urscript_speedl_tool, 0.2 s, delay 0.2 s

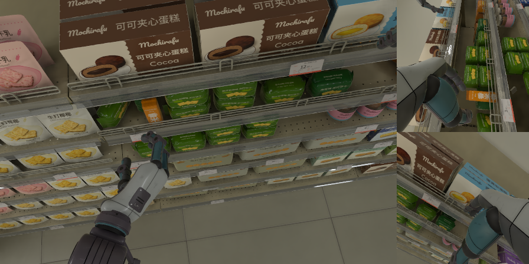R 328 566 338, 0 100 0, -15 0 99, 119, tips 21 -14 152, 30 130 154, 6 130 155. L -173 738 257, -30 53 80, -80 32 -51, 48, tips 22 -24 153, 30 -92 155, 6 -93 154. Camera 2040, -5 92 38, 100 6 0

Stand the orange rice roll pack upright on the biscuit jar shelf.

speedl(in_tool([0.000, 0.000, 0.000, 0.00, 0.00, 0.00]), a=5) # right
rq_move(0) # right
set_thumb([0.000, 0.000, 0.000]) # right
set_index([0.000, 0.000, 0.000]) # right
set_middle([0.000, 0.000, 0.000]) # right
speedl(in_tool([0.029, -0.021, 0.054, 0.40, -0.34, 0.45]), a=5) # left
rq_move(152) # left
set_thumb([0.000, 0.000, 0.000]) # left
set_index([0.000, 0.000, 0.000]) # left
set_middle([0.000, 0.000, 0.000]) # left
